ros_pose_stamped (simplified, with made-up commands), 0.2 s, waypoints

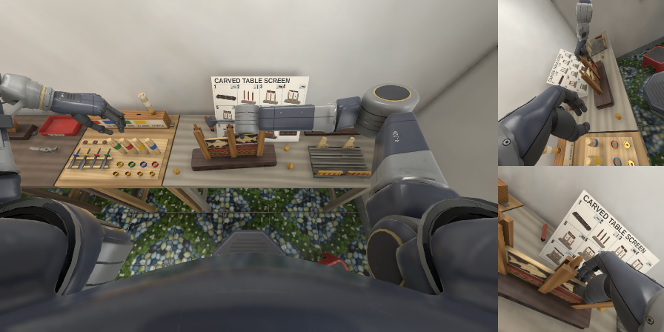R 519 28 187, 1 2 -100, 100 2 1, 3, tips 15 37 125, 24 54 125, 7 55 125, -10 43 56, -22 42 51. L 443 424 307, 3 -8 -100, -38 92 -9, 19, tips 15 -30 125, 24 -64 125, 7 -64 126, -10 -40 66, -21 -39 59. Base. Head 0 62. Camera 98 2 714, 47 0 -88, 0 -100 0
right_pose: {position: {x: 0.5193, y: 0.0281, z: 0.1867}, orientation: {x: -0.699, y: -0.715, z: -0.013, w: 0.003}}
right_gripper: {position: 0.0031}
right_thumb: {thumb_x: 0.0153, thumb_y: 0.0367, thumb_z: 0.1246}
right_index: {index_x: 0.0239, index_y: 0.0543, index_z: 0.1253}
right_middle: {middle_x: 0.0066, middle_y: 0.0554, middle_z: 0.1253}
right_ring: {ring_x: -0.0099, ring_y: 0.0428, ring_z: 0.0557}
right_little: {little_x: -0.0221, little_y: 0.0420, little_z: 0.0510}
left_pose: {position: {x: 0.4429, y: 0.4236, z: 0.3065}, orientation: {x: -0.193, y: 0.980, z: -0.044, w: 0.008}}
left_gripper: {position: 0.0195}
left_thumb: {thumb_x: 0.0146, thumb_y: -0.0296, thumb_z: 0.1245}
left_index: {index_x: 0.0236, index_y: -0.0640, index_z: 0.1252}
left_middle: {middle_x: 0.0066, middle_y: -0.0640, middle_z: 0.1257}
left_ring: {ring_x: -0.0098, ring_y: -0.0400, ring_z: 0.0658}
left_little: {little_x: -0.0209, little_y: -0.0395, little_z: 0.0592}
base: {forward: 0.0000, left: 0.0000, turn_left: 0.000}
head: {pan: 0.000, tilt: 1.083}

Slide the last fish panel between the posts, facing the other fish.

right_pose: {position: {x: 0.5204, y: 0.0281, z: 0.1701}, orientation: {x: -0.699, y: -0.715, z: -0.014, w: 0.003}}
right_gripper: {position: 0.0000}
right_thumb: {thumb_x: 0.0189, thumb_y: 0.0518, thumb_z: 0.1196}
right_index: {index_x: 0.0221, index_y: 0.0448, index_z: 0.1219}
right_middle: {middle_x: 0.0055, middle_y: 0.0484, middle_z: 0.1218}
right_ring: {ring_x: -0.0100, ring_y: 0.0430, ring_z: 0.0554}
right_little: {little_x: -0.0218, little_y: 0.0421, little_z: 0.0512}
left_pose: {position: {x: 0.4429, y: 0.4236, z: 0.3072}, orientation: {x: -0.192, y: 0.980, z: -0.044, w: 0.008}}
left_gripper: {position: 0.0192}
left_thumb: {thumb_x: 0.0146, thumb_y: -0.0294, thumb_z: 0.1246}
left_index: {index_x: 0.0236, index_y: -0.0641, index_z: 0.1252}
left_middle: {middle_x: 0.0065, middle_y: -0.0641, middle_z: 0.1256}
left_ring: {ring_x: -0.0099, ring_y: -0.0400, ring_z: 0.0660}
left_little: {little_x: -0.0214, little_y: -0.0395, little_z: 0.0585}
base: {forward: -0.0001, left: -0.0001, turn_left: 0.000}
